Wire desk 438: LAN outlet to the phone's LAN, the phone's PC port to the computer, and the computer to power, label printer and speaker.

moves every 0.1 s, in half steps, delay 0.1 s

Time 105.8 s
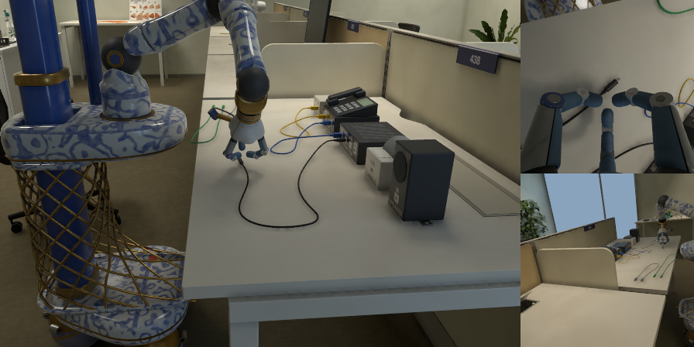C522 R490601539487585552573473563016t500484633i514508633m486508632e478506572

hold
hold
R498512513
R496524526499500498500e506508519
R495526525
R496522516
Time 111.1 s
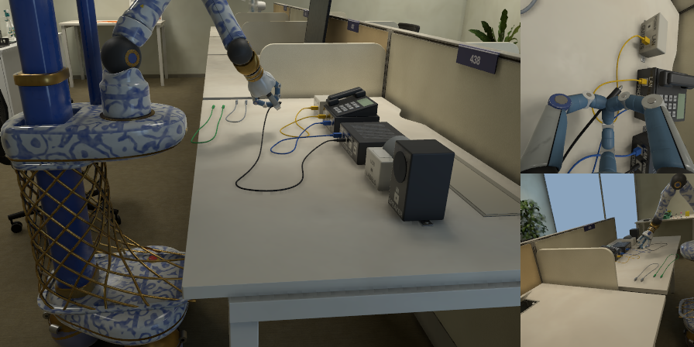C522 R513587624542575551590467473001t500491633i505503630m492506633e442479621

R529510602498534499500
R529514602498534501500
R529518602500534500500
R529518602498532501500
R529520602498532501500
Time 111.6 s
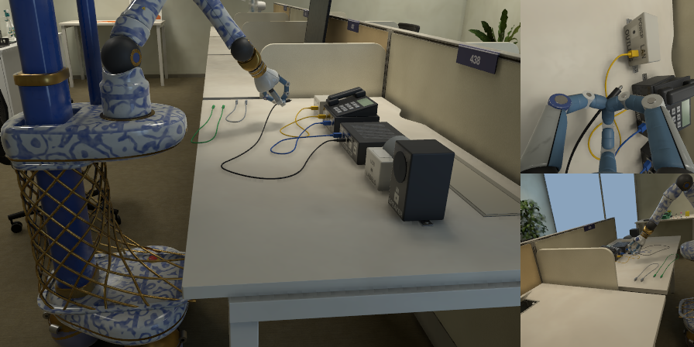C522 R522591654557576533576468443001t500491633i505503630m492506634e432483635

R531522601499532502500
R532522599499532502500
R536518583500528500500
R535518567500524500500
R535518548500518500500
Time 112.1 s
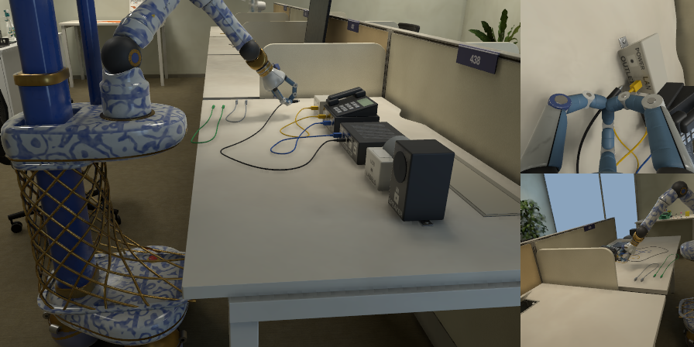C522 R530597679562577514557468424000t500491633i505503630m492506634e439492640

R536516529500514500500
R534514517500510500500
R533512511502508499500t500508494i494496496m511492491
R521506506
hold
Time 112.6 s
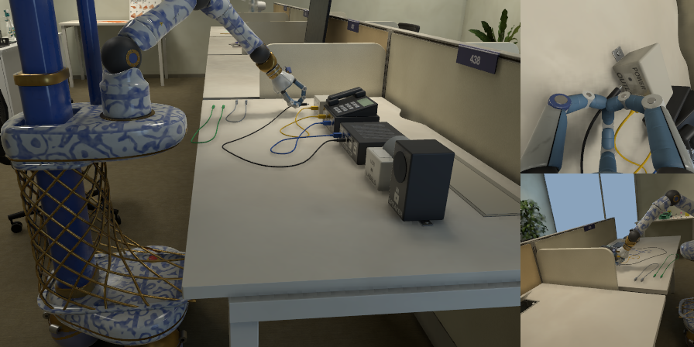C522 R539601685563577507547469417001t500491633i505503630m492506634e449502641

hold
R500500500
hold
hold
hold
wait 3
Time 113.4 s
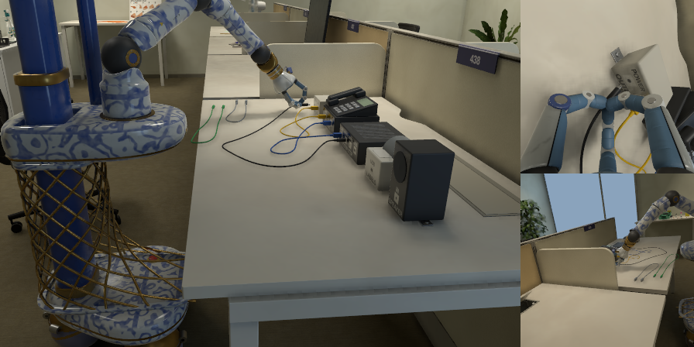C522 R539601685563577507547469418001t500491633i505503630m492506634e449503641

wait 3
R504498499498502501500
R508498500498504501500e501508504
R509498501500506500500
R509496501500506500500
R510498499499504502500
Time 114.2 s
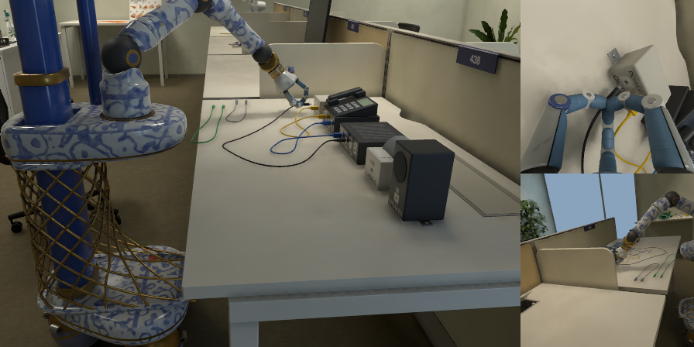C522 R541600685563577504545468416001t500491633i505503630m492506634e450504642

R511498501501504502500
R510500499500504500500
R510502497
R509504495
R508504498
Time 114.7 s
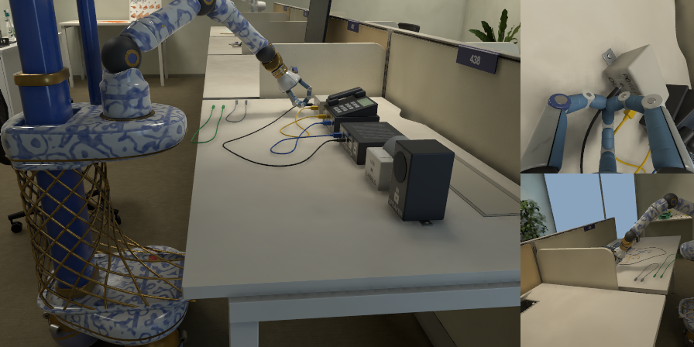C522 R544601685563578502542468415001t500491633i505503630m492506634e452506641

R508502500
R511498501
Rt500510493i492495494m513491489
Rt500511492i491495493m514491488
R508500498m515490487
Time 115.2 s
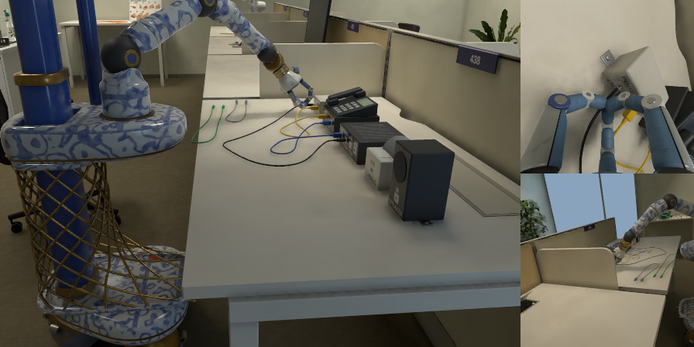C522 R545601685563578502543468415001t500491633i505503630m492506634e453507640

Rt500512492
hold
hold
R510500499501500498500
R515500500501500496500t500518486i484490484m522486477
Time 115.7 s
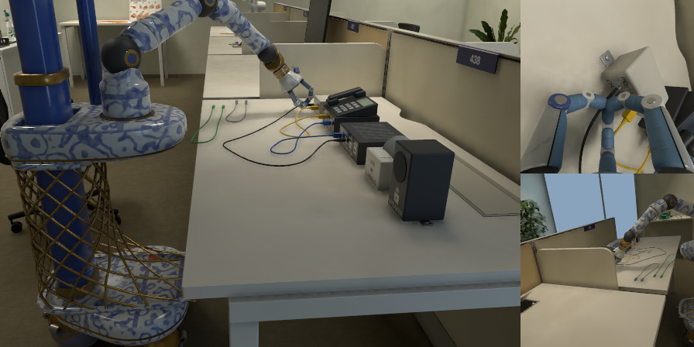C522 R545601685563578503543468415001t500491633i505503630m492506634e454507640

R518498499t500525476i476486471m530482462
R522498497501502496500t500526474i475485468m531481459
R526498496
R525500499499500498500i476486469
Rt500526475i476485470
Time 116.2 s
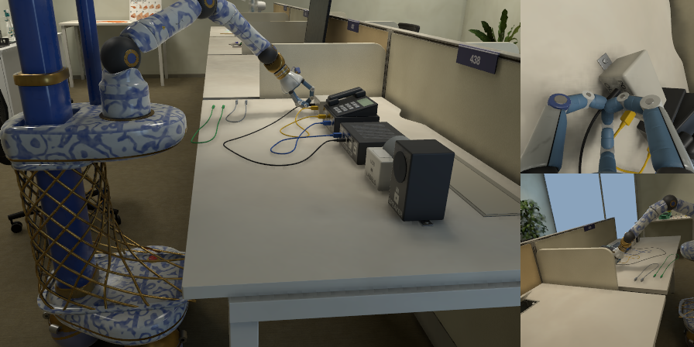C522 R547601686565576503542468415000t500491633i503502629m491506633e453509641

hold
R516500497
R509500495
R503500495
R498500494
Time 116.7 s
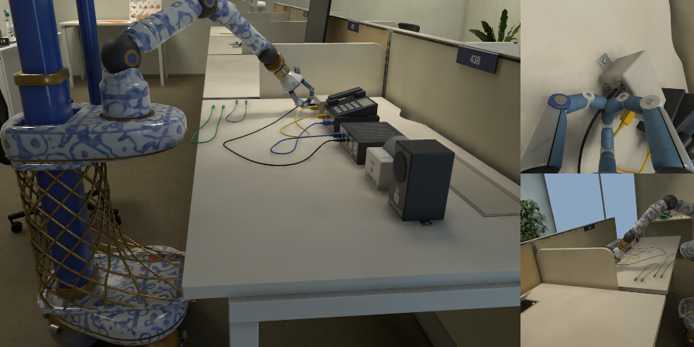C522 R547601686565576503542467415000t500491633i503502629m491506634e453508641

R498500494
Rt500527474i476485469m532481458
R499500496
hold
Ri475485468
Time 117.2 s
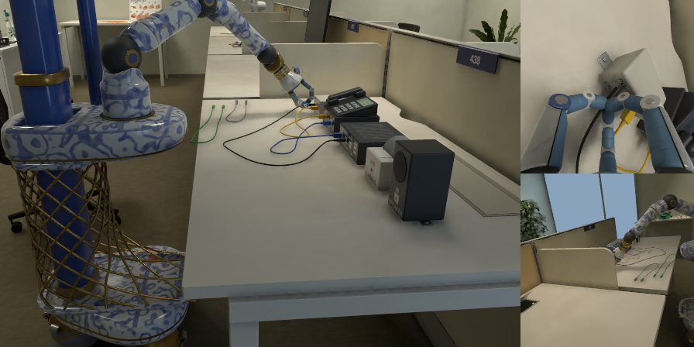C522 R546601685565576503542467415000t500491633i504503629m492506634e453508642

hold
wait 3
Rt500519482i481488479m525483470
Rt500505493i496497494m509492488
Rt500494499i509504502m495500497
Rt500493500i510505503m493501498
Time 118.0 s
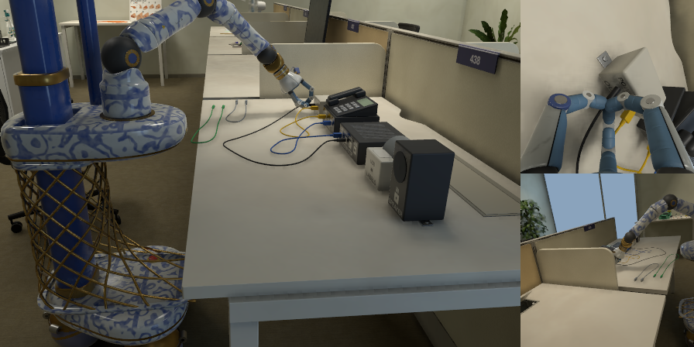C522 R546601685565576502541467415000t500491632i504502629m493507633e452508642

hold
hold
Ri502502501
hold
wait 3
R485480500500494500500
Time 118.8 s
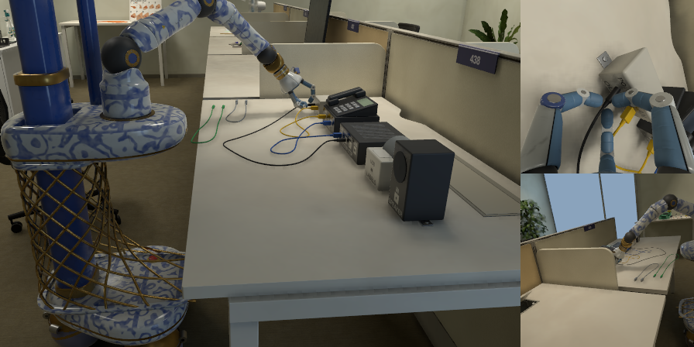C522 R546601685565576503542467415016t500484633i514508632m486508632e452508642

R471464501500488500500
R462462505500480500500
R459470510499474498500
R457480515499468498500
R454486520501464498500
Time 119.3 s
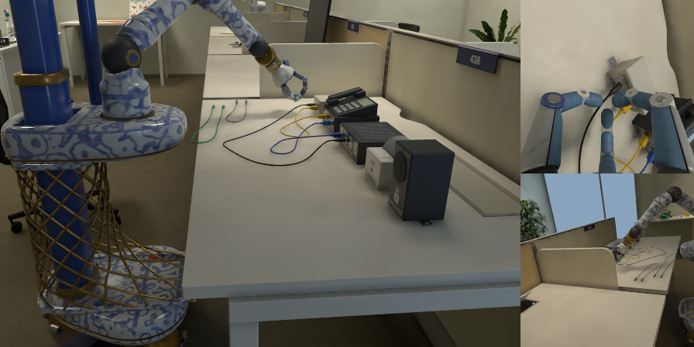C522 R538594686565575512553467422016t500484633i514508632m486508632e447498639

R455490522503464495500
R452492521501464496500
R452492521501464498500
R456492520502464499500e473484502
R455492522500462500500e493480485
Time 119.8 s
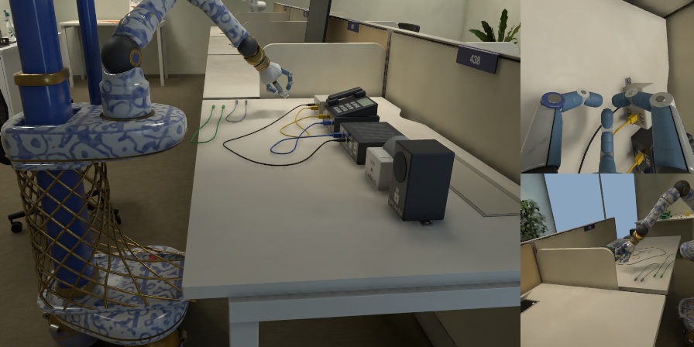C522 R524590694558573537577465447016t500484633i514508632m486508632e435491641

R455494522498462501500
R455494522497464503500
R455496522495464506500
R457496524494464508500
R457496524492464509500
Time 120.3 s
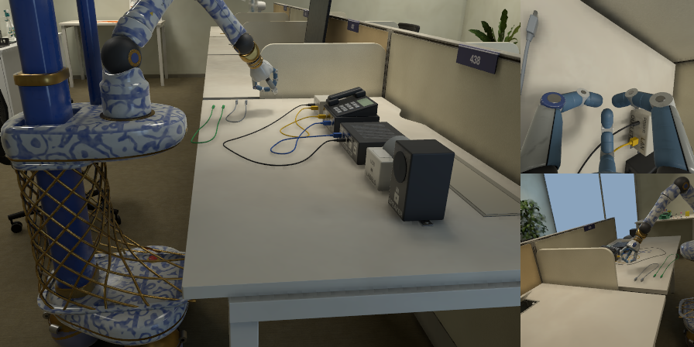C522 R510589700540575552592466478016t500484633i514508632m486508632e436486636

R458498521488466508500
R456500522486466508500
R459502523483466507500
R461502522483468507500
R461500522481468506500
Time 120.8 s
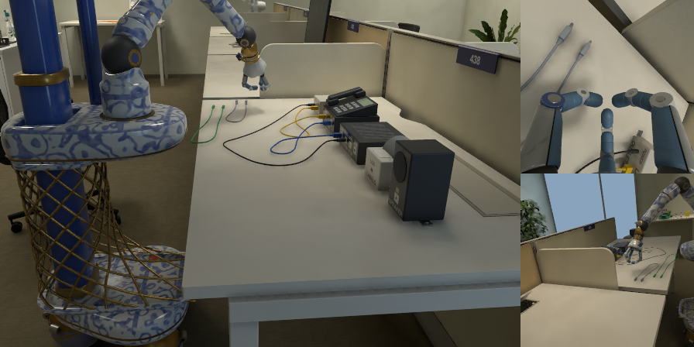C522 R498589707518584551595472513016t500484633i514508632m486508632e436486636

R461502522480468504500
R461502522480468504500
R461506522480470504500
R464514526482470501500e487532533
R466526527484470501500e492538534
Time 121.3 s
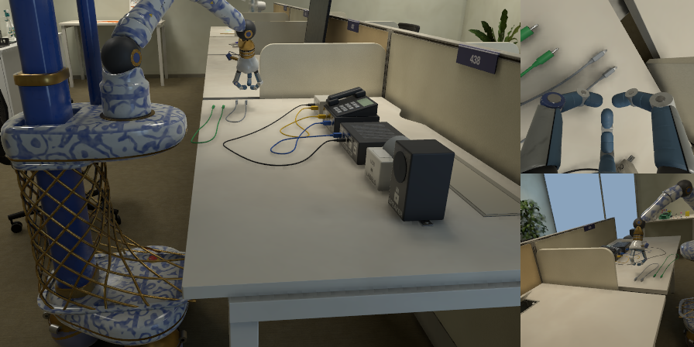C522 R487591712501593537588481544016t500484633i514508632m486508632e432491643

R478536523487474500500
R489540518494482500500
R495526510498490501500
hold
hold
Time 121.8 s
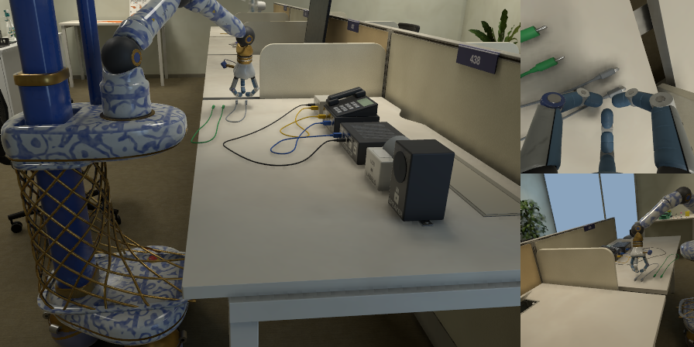C522 R482599717496596529578485561016t500484633i514508632m486508632e432501650

hold
hold
R499510511489492499500t500501499i499499499m501500499
R496520520477484499500t500505497i495497497m505497497
R495526525470482499500t500501500i499499500m501500500
R496524520472482498500t500504498i495497497m505497497
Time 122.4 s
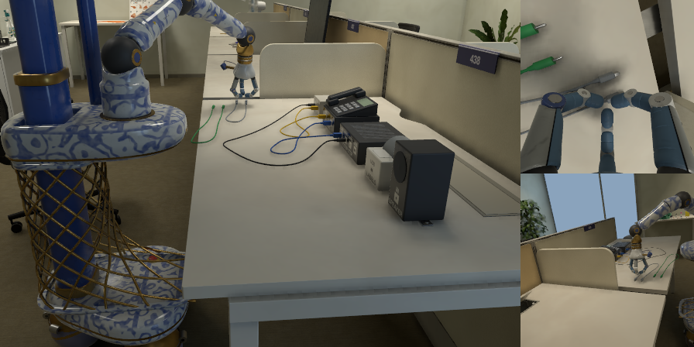C522 R482602719494598517573492568011t500487631i511507631m488507631e433507654

R497522511482488497500t500499502i501501502m499500502
R499516504493494498500t500499501
R504508501
R508502500m499501501
R512502498500500500500i501500500
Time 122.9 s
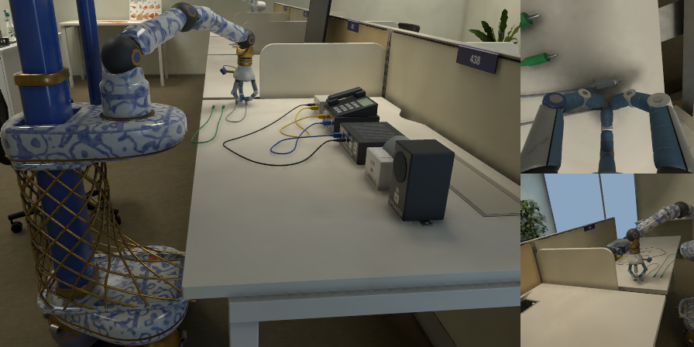C522 R482606721495600505567499574011t500486632i512507633m489506631e435520658

R515502500m498502502
R516502499499500498500
R515502500t500497500i502501500m495503503
R513504496504506499500i503502500m494504503
R512506492508512500500m494504503
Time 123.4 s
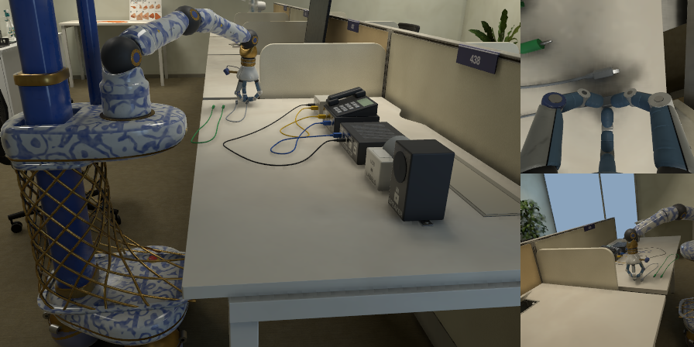C522 R485606721496600505567499574013t500485632i513507632m488507632e438523658

R510506493515518500500i501501500m497501501
R506504494521522500500m501499499
R503504495525524501500
R498502494526526503500
R496502495528526502500e495454483
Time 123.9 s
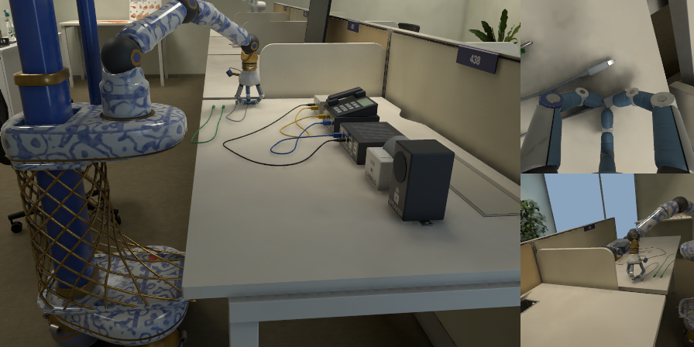C522 R488608720498597523581488558019t500483632i515509633m485509633e436513655

R497502497527522500500
R497502497525518501500
R499502496523514499500t500503500i498499500m503498500
R499502496516508499500t500505500i496497500m504497500
R499502498510502499500m504497500
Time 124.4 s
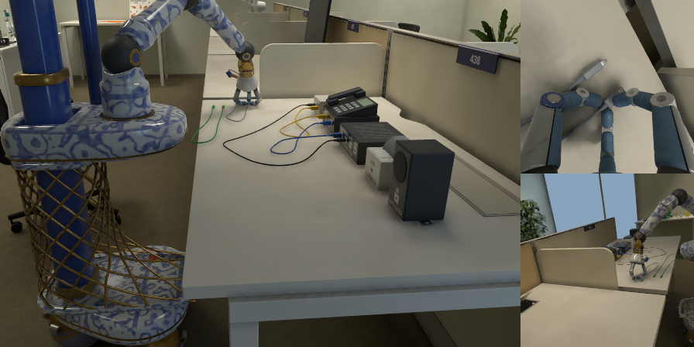C522 R487608720504589545589477538015t500485632i514508633m487508633e438502649

R499502498506500500500t500504500i496497500m504497500
R499502498506500500500t500504500i496498500m504497500
R499504498508500500500t500499500i495498500m499500500
R500504500508500500500i497499500
Rt500504498i495498497m505496496
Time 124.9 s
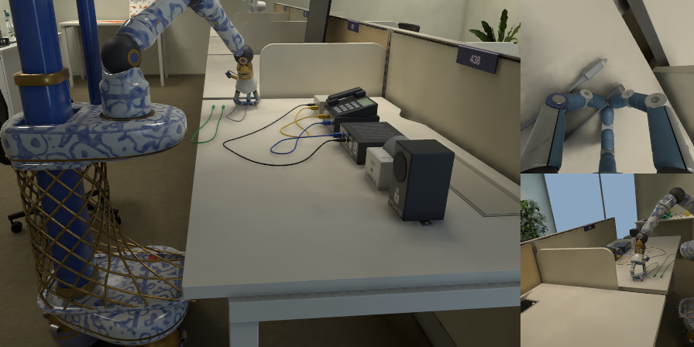C522 R487608719505585552589473536007t500488633i509505633m490506633e442500644

Ri497498497
Rt500504498
R500504500
Rt500504498i497498499m505496497
R500502500i497498499m506496496
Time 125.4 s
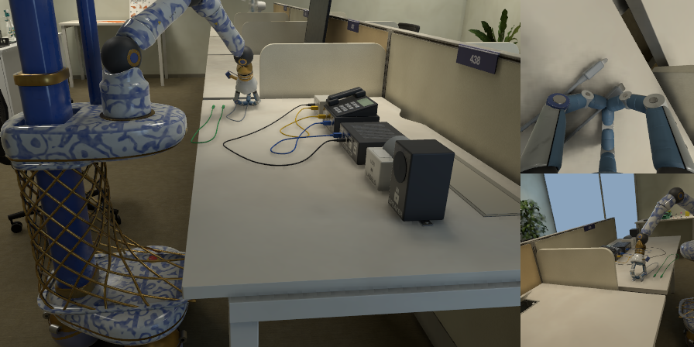C522 R487608719505585553590473535003t500490632i506504630m492506632e443500643

R500494500t500505497i496498498m507495495
R501484502t500506496i495497497m508494494
R502476499502498499500
R503472497t500507495i494497496m509493493
R504466493504500501500
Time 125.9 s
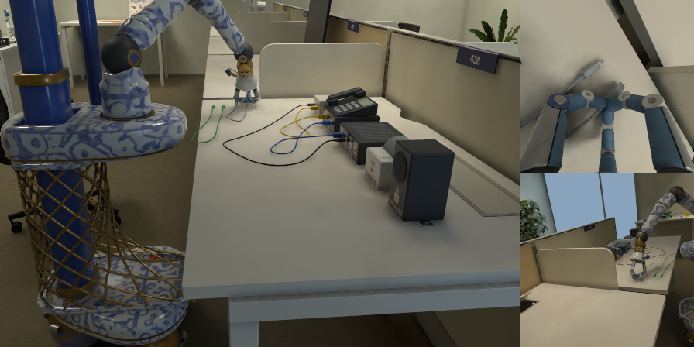C522 R487605719504584553589473536001t500490632i505503630m492506633e442498643

R503460489506500500500m510493492
R506456486508500500500
R504458486508500500500
R503474491
R501492498
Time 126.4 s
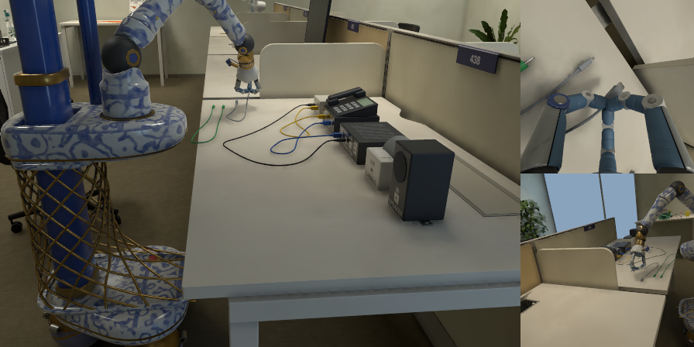C522 R488594716505581559589470534001t500490632i505503630m492506633e443490636

hold
hold
R511494467502508499500
R521488433504516501500e506468458
R527484410504522501500
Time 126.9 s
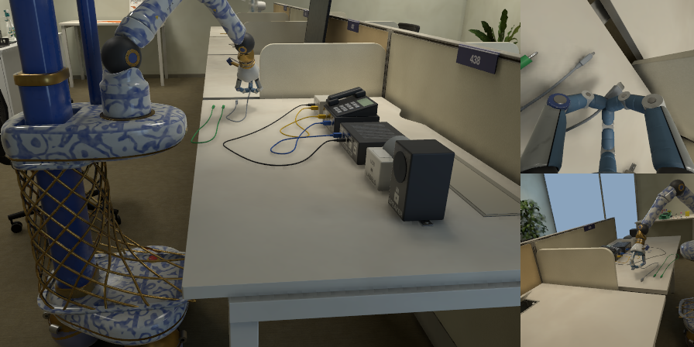C522 R490593711507580559591470530001t500490632i505503630m492506633e443488633

R529486403504526501500t500508495i493496496
R532486398504526501500
R533486396504526501500t500507495i494497496
R532488398502526501500t500508494i493496495m511492491
R531488396502526501500t500509494i492495494m512492490
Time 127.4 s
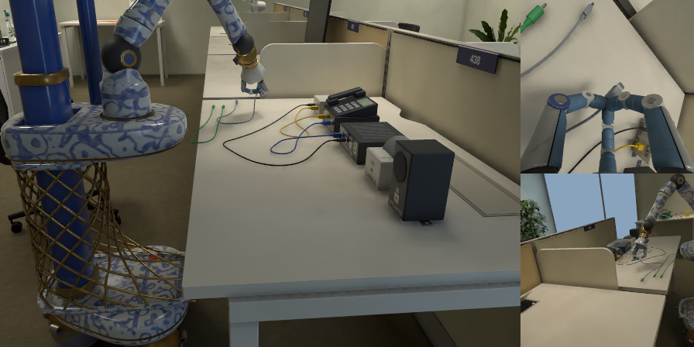C522 R499589684522577560595469505001t500490633i505503630m492506633e445478617

R532488398504526499500t500510493i491495493m513491489
R532490398502526499500t500508495i494496496m510493492
R534492398502526501500
R534494398502526501500t500508494i493496495m511492491
R534496398502526499500
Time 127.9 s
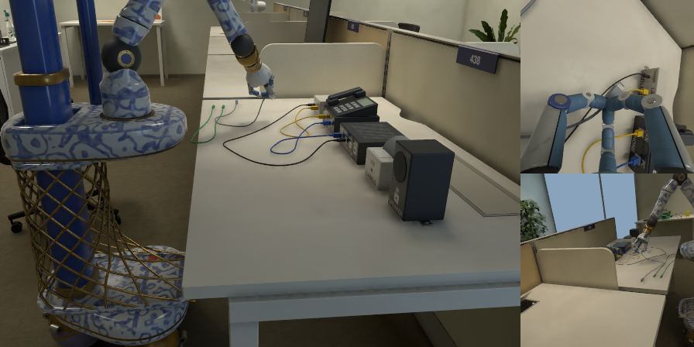C522 R509586655536576555593470481001t500491633i505503630m492506633e443472606

R532496398500526500500
R532498398501526502500
R534498398501524502500
R534500398500526500500
R534502398500526500500
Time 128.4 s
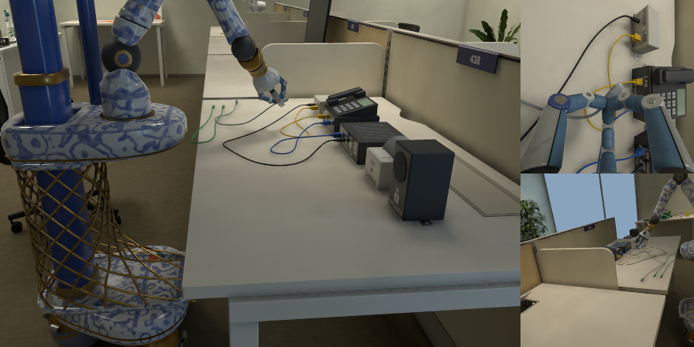C522 R519585627547575546586471458001t500491633i505503630m492506633e444471598

R534506398499526502500
R534508398499526504500
R532512400499524504500
R534514400497524503500
R534516400497524505500
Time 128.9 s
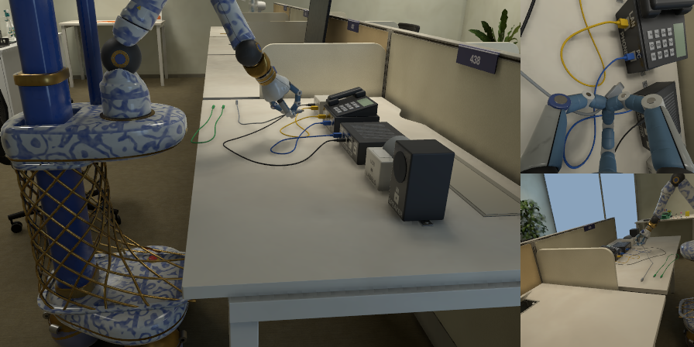C522 R528588598555577534575474439001t500491633i505503630m492506633e449473591

R534518400497524505500
R534520400497524505500
R532520400498524507500e537528483
R532520400500524506500
R535520402499524504500t500509493i492495494m512492490
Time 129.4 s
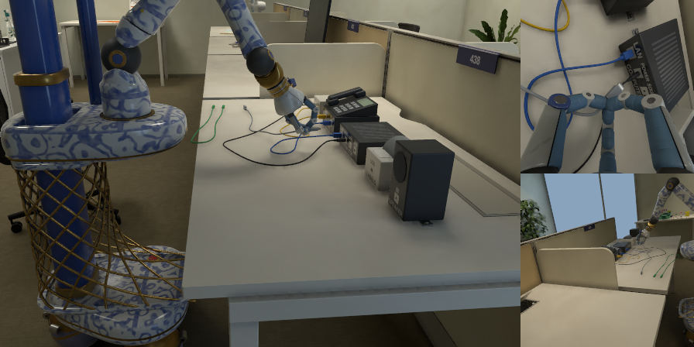C522 R537593573556580521562476426001t500491633i505503630m492506633e458479584

R536520412497524505500t500510493i491495493m513491489
R537520428497522505500t500511492i490494492m514490488
R538518453499518502500
R536516472501514502500
R536514487500512500500
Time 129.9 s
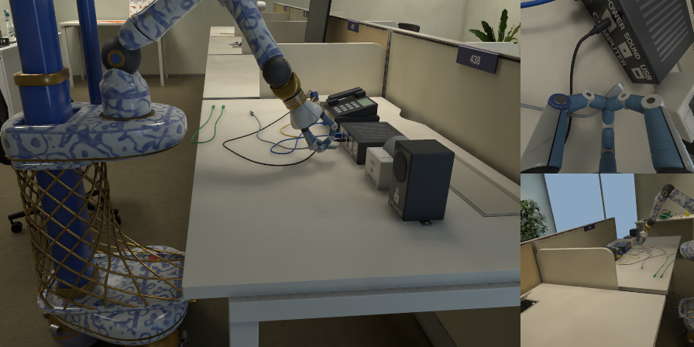C522 R548599550555583509546479414000t500491633i505503630m492506633e467489579

R535512498500510500500t500510493i491495493m512491489
R521508502t500509494i492496495m511492491
Rt500508494i493496495
R502498499499502498500
hold
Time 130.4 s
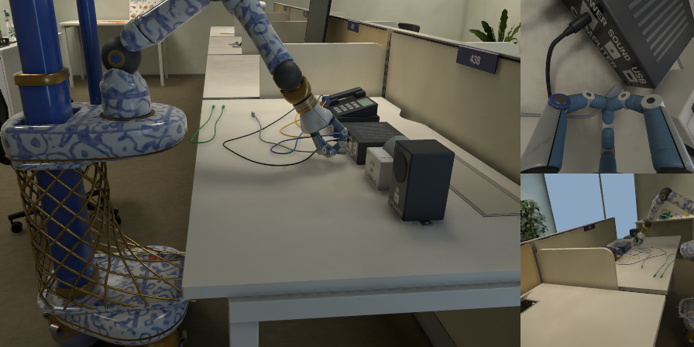C522 R554601549555583506541479411001t500491633i505503631m492506634e471494580

hold
hold
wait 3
R502498501499498498500
R505496503501498496500
R507494502
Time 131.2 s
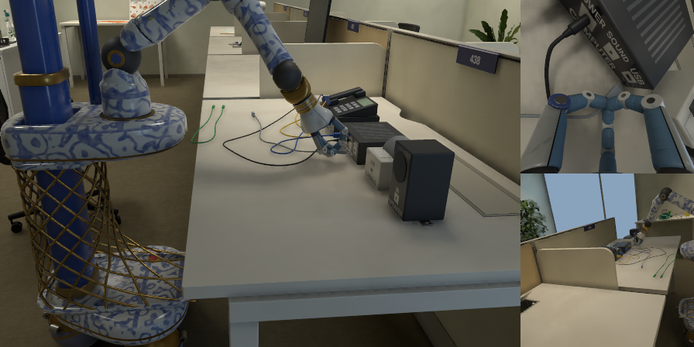C522 R554601549556583505541478411001t500491633i505503631m492506634e471494580

R509494501501498496500
R509496503502498493500
R509496501
R508500500
R508504498499500498500
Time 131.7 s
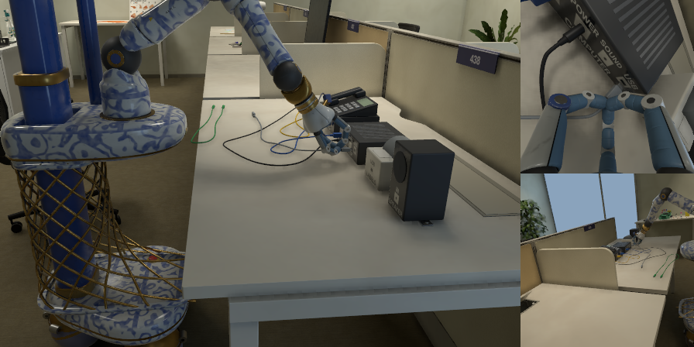C522 R557600550559580507541478411001t500491633i505503631m492506634e471494578

R508506498
R508506498
R508504500
R509498501
R509496501t500509494
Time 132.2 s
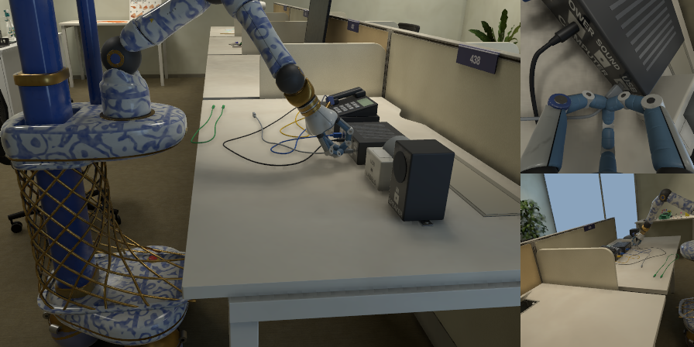C522 R559601550560580507541478411000t500491633i505503630m492506634e472496578

Rt500510493i491495493m513491489
Rt500511492i490494492m514491488
Rm515490487
hold
Ri489494492
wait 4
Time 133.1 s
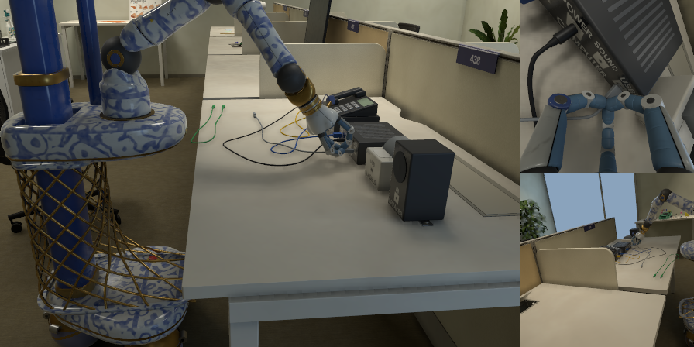C522 R559601550560580507541477412000t500491633i505503631m492506634e472496578

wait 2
R507498504t500514489i486492488m518488483
R512498505501500498500t500521481i478488476m526484470
R516498504t500526474i473485466m530481459
R518500503
R518500503499500498500m531481459
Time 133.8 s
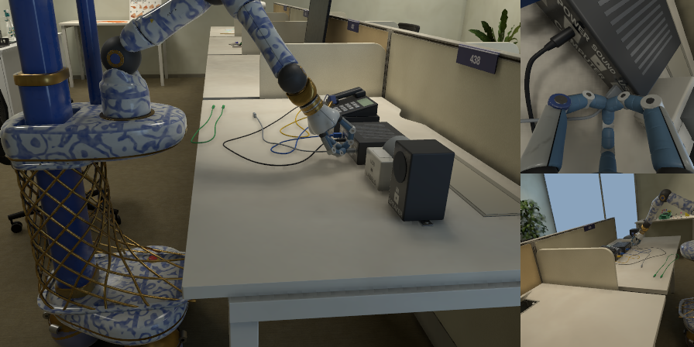C522 R560601550560579507541478411000t500491633i504503630m492506634e473496578

R521498502
R522498504
hold
R515498502
R509498501
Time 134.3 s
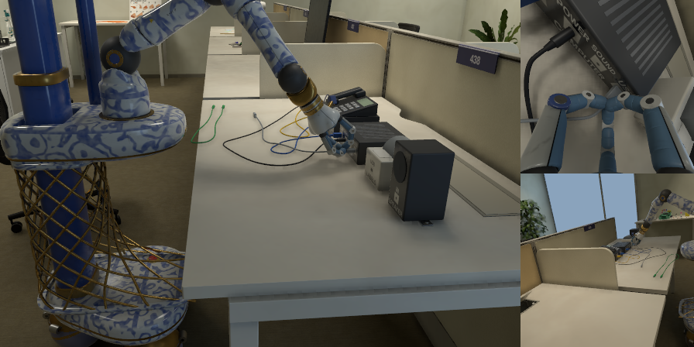C522 R560601550560579507541477411000t500491633i504503630m492506634e473497578

R502498501
R498498501e499500504
R496498501
hold
Rt500524476i475485469m530481462
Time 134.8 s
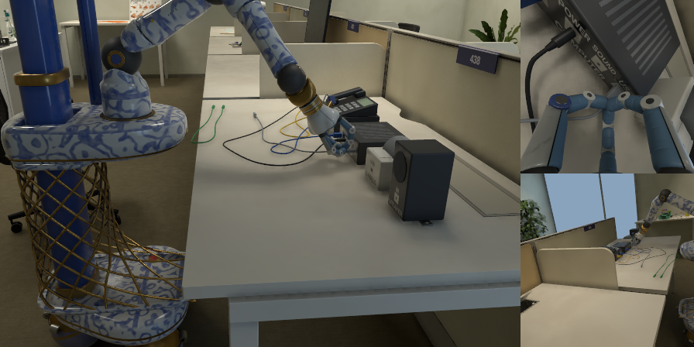C522 R560601550561579507540477411000t500492633i504503631m492506634e472496578

Rt500526474i473484465m531480458
hold
Rt500519481i479487476m525483470
Rt500505493i495496493m509492488
Rt500494499i508504501m496500498
Rt500492499i510505502m493502498
Rt500492500m492502499
Rt500496501i505503502m495502501
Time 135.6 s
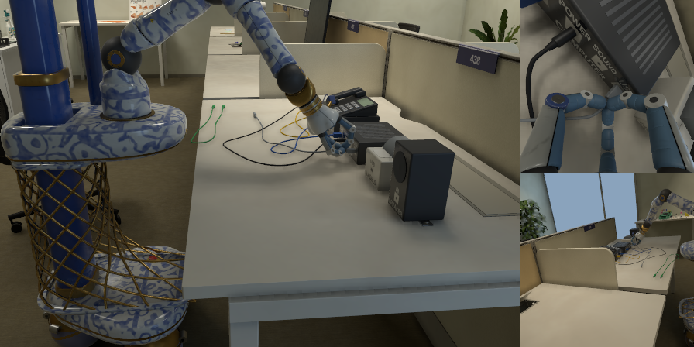C522 R560601550561579507540477411007t500487632i509505631m490506632e472496578

Rm499501501
Rt500501500
hold
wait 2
R488482502500494500500
R475464508500488500500
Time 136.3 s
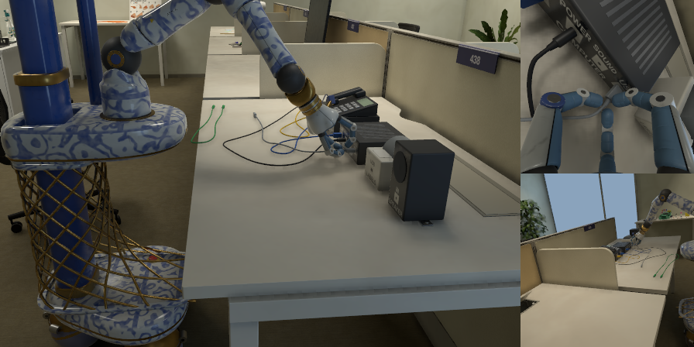C522 R560600550561579508541477412016t500484632i514508633m486508633e472496578

R465460523500482500500
R462468545499476498500
R458476567499470496500
R455482585499464496500
R455484591501462496500
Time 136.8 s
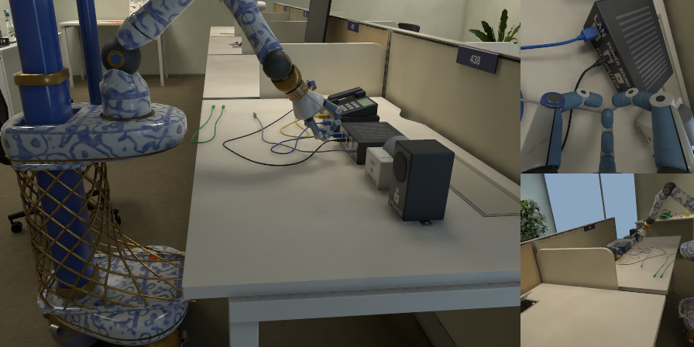C522 R550592560560578518556475421016t500484632i514508633m486508633e464486579

R453484594503462495500
R453486594501462496500
R453486594501462496500
R454488596499462498500
R453490594498462501500e481484527
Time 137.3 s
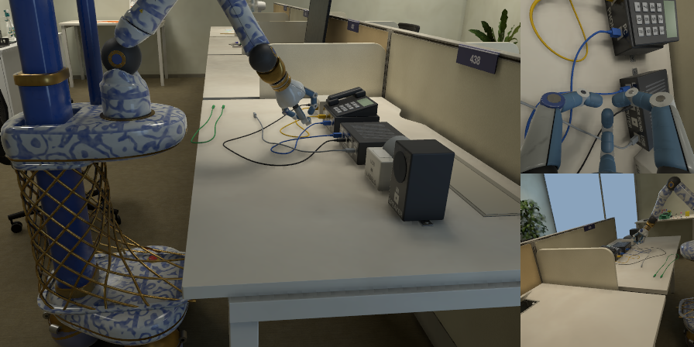C522 R536587588553575540580471448016t500484632i514508633m486508633e456478583

R453492594497462503500e482488531
R453494594495462504500
R455498593493464504500
R457500593492464507500
R458502588490464507500
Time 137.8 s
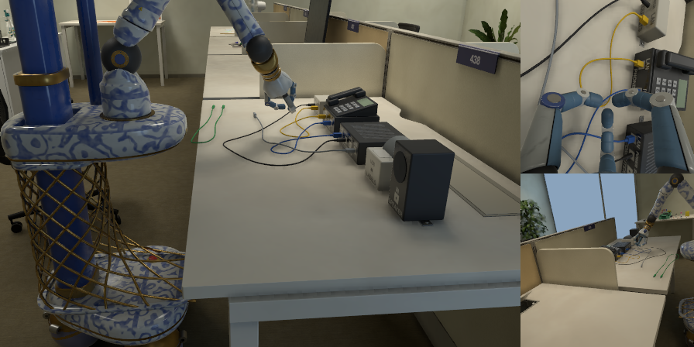C522 R522586615535579551594472480016t500484632i514508633m486508633e450474591

R458502588487466506500
R457504586485468505500
R459506584483468505500
R461506583481468506500
R461508583481468506500
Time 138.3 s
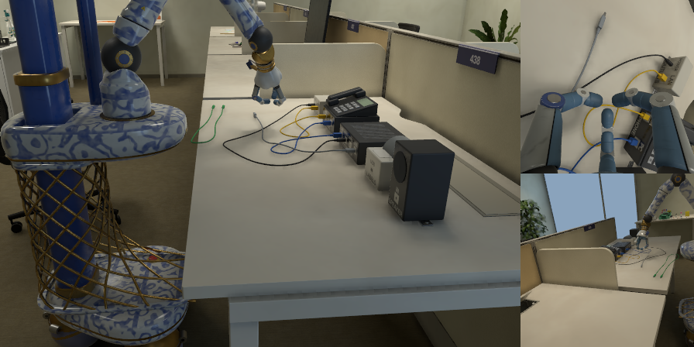C522 R511587636516586548596476511016t500484632i514508633m486508633e446473601

R461510583482468503500e485512561
R462512581482468501500
R465520576484470501500
R473528563485474500500
R482538545491478499500
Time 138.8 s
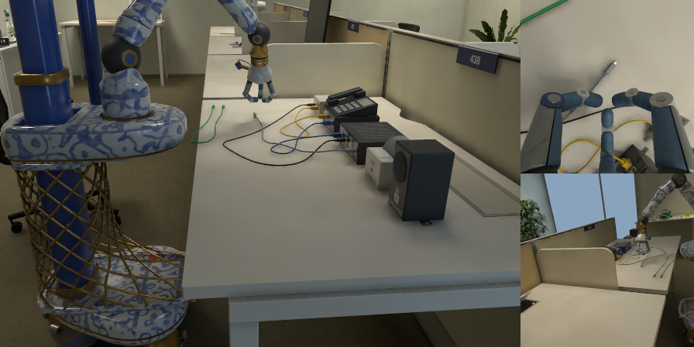C522 R500592659501594533587483546016t500484632i514508633m486508633e443477617

R490540530496482499500
R496524514
R499508504500498500500
hold
hold
